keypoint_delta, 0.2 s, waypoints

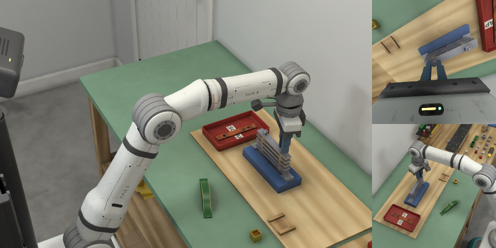R 263 1021 1205, 0 100 0, -12 0 99, 13. Base. Camera 1154, -1 62 79, 100 1 0

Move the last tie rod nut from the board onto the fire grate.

R500502501481500518518500480 B500500500
